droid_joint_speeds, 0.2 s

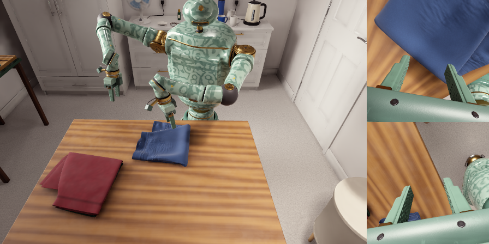R joints -21 115 23 126 -107 75 -74, 426 -347 154, 14 0 -99, -97 -20 -14, 51. L joints 94 7 -83 87 134 -139 92, 480 19 141, -2 21 -98, -65 -75 -15, 58. Torso joints 256. Base. Camera 1237 433 866, -70 -32 -64, -42 91 0

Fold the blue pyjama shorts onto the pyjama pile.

[0.01, 0.00, 0.00, 0.00, 0.00, 0.00, -0.01, 0.54, -0.12, 0.16, 0.17, 0.05, -0.04, -0.04, -0.70, 0.47, -0.002, 0.000, 0.000, 0.00]
